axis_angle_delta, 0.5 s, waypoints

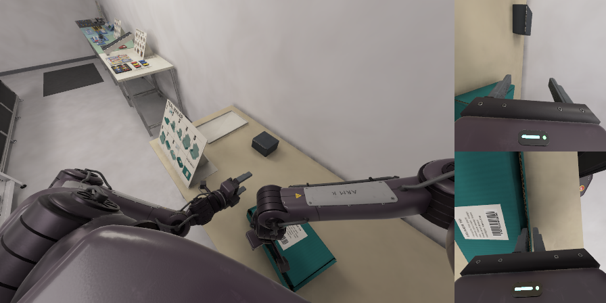R 290 -23 97, 7 -6 -100, -77 63 -10, 11. L 431 103 182, 89 -40 -24, 22 -9 97, 80. Base. Head 26 49. Camera 125 36 717, 59 29 -75, 43 -90 0

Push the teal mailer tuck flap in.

right position: 0.0 0.0 -0.2; rotation: -0.64 -0.77 0.00 8.3; gripper: 1.1
left position: 0.0 0.1 0.0; rotation: 0.32 0.95 0.03 0.1
base: 0.0 0.0 0.0
